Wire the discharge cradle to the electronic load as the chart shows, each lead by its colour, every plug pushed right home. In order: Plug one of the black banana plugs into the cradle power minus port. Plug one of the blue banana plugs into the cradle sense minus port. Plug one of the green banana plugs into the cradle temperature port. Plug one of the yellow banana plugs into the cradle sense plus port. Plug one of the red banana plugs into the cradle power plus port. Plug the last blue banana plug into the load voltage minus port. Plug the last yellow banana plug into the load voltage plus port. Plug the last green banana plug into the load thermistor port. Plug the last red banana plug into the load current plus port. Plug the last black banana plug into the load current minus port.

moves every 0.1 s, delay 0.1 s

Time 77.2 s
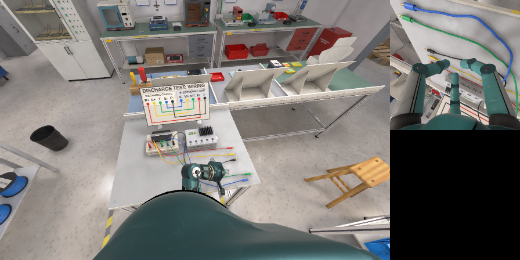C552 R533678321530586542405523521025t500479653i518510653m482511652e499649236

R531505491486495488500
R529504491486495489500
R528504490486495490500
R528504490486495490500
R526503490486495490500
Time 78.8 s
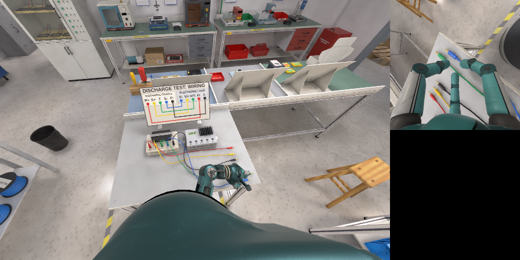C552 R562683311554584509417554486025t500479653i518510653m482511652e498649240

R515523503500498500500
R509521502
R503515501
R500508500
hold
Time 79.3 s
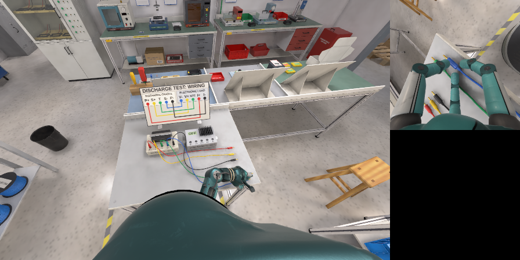C552 R568693312554584510418555484024t500479653i517510652m482510652e498649243

Rm500500501
hold
Ri493496501m507496501
Ri488493494m514492493
Rm512493493
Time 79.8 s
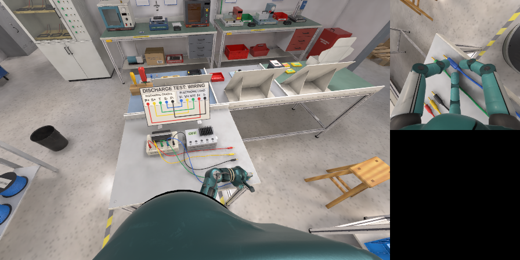C552 R568693313554584510418555484022t500479653i516509652m484509652e498649243

Ri492495495m509495493
Rm505497496
Ri494496497m507496495
Ri493496496m508495495
Ri492495495m509495494
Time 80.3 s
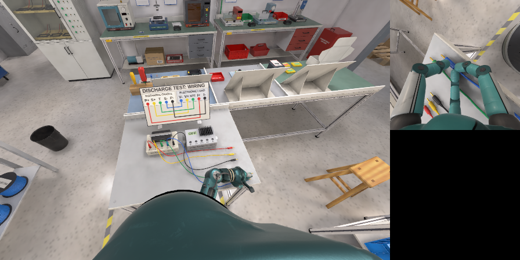C552 R567694312553584510418554484008t500479653i507504649m493504647e498649242

Ri491495495
Rm510494493
hold
R500500500
Ri490494494
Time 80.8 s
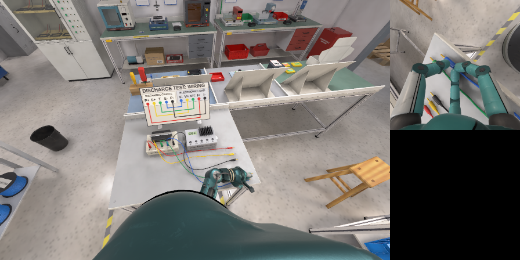C552 R567694312553584510418554484007t500479653i507504649m495503646e498649242

Rm507496495
R500499500m507496495
R500490500
R500484500
R500489500
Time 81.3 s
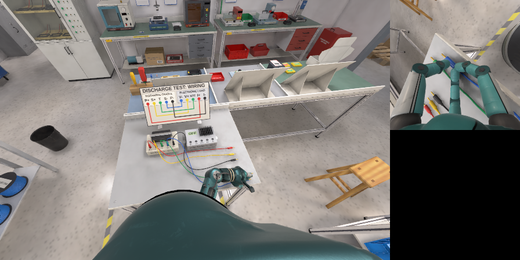C552 R567692312553584510418554484006t500479653i507504649m496502645e498649242

hold
hold
R501499500t500502500i494497496m504498498
R503496501500501500500t500500499i511507503m485508507
R505492503500503500500t500499500
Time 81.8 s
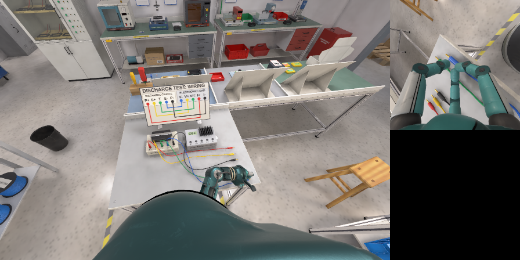C552 R568689312553584510418554484006t500480653i508504650m496502645e498649242

Rt500499500
R501498501
Rm498501501
hold
hold
R499508499500499500500
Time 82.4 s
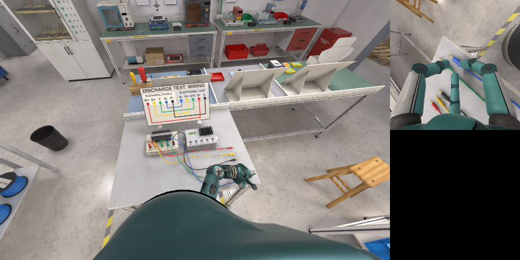C552 R569687313554584509417554486026t500479652i518510652m482511652e499649244

R499516498
R500517498
R500513500
R500507500
R499505500i500500501
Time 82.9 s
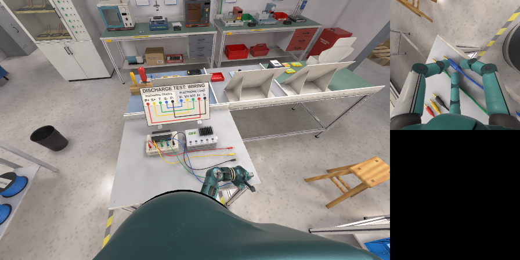C552 R569693313554584509418555486025t500479652i518510652m482510652e499649244

hold
hold
Ri490494497m511494496
Ri488493495m512493495
hold
hold
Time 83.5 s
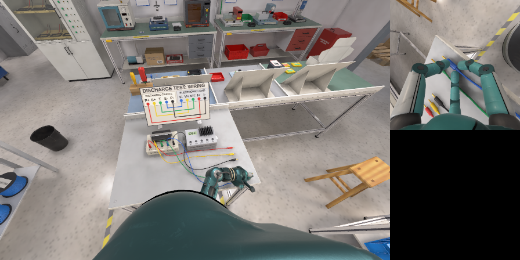C552 R568694313554584509417554486014t500479652i511506650m490506649e499649244

Ri496498498m504498498
Ri495497497m505497497
Ri494496497m507496497
Ri493496497m507496496
Rm508495496
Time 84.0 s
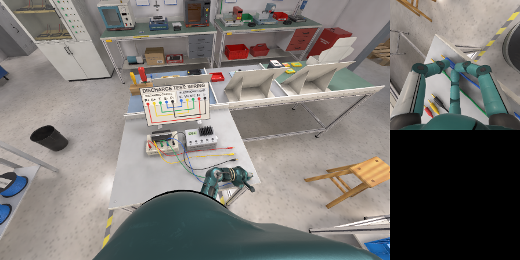C552 R569694313554584509417554486008t500479652i507504648m493504648e499649244

Ri492495496
Rm509495495
hold
R500498500
R500489500
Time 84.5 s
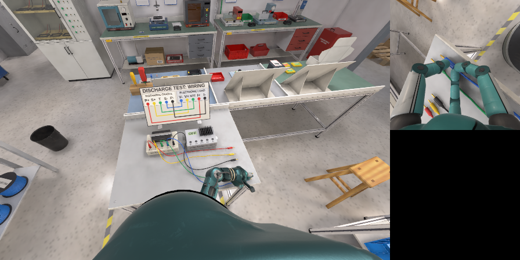C552 R569694313554584509417554486008t500479652i507504649m494504649e499649244

R499477501
R496466504501501503500
R491460508502503507500
R484467513503505511500
R478478517504506515500
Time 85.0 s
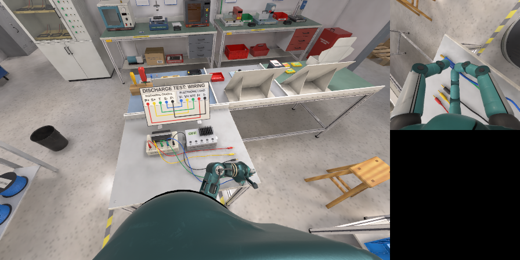C552 R566681314550586510414550488008t500479653i507504649m494504649e499649246

R476487519504507517500
R476491520505508517500
R476493519505508516500
R476493519505507516500
R474493520506506517500
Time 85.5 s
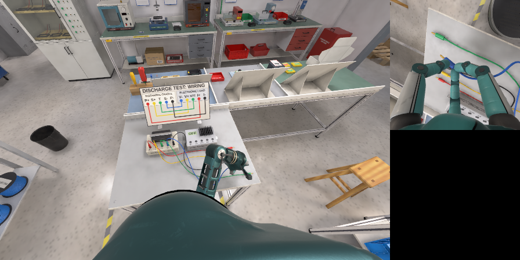C552 R551673325522597513402521505007t500479653i507504649m494504649e504647262

R474493520508505517500
R474493520510504515500
R473494520511504514500
R474494519512504514500
R475494518512503515500
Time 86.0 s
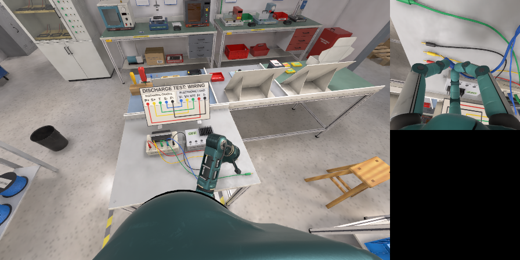C552 R536669336495596529402491515007t500479653i507504649m494504649e505645267

R476495517511503515500
R478495517510504515500
R479495516508505516500
R480496516507505517500
R480496516507505517500
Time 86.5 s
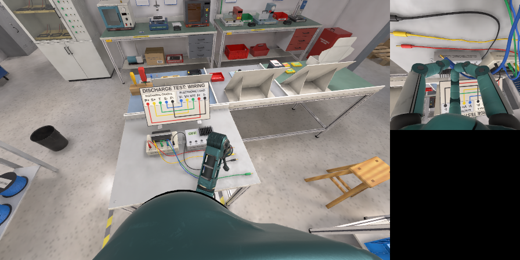C552 R524666345475585546409463518007t500479653i506504649m494503649e506645268

R480495515506505517500
R480496515505505517500
R480496515505505517500i492495496
R480496515504505517500
R479496515502505518500i491495496
